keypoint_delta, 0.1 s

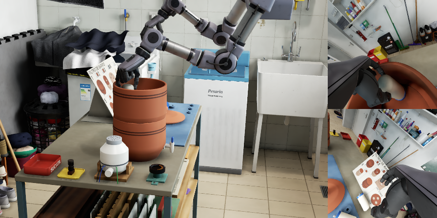R -53 369 2450, 1 100 0, -96 1 -29, 67, tips 15 6 124, 24 87 126, 5 87 125, -11 40 66, -27 38 59. L -138 461 1806, 2 100 -1, 95 -1 32, 26, tips 15 -18 124, 23 -73 126, 5 -45 63, -12 -43 56, -28 -40 51. Base. Camera 754, 1 29 96, 100 -2 0

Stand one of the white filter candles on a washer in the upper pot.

R500500500495499499504499501t500500500i500500500m500500500r500501500l500500500 L499501500484500480510500520t507461487i497537485m500500500r500500500l500500500 B500500500
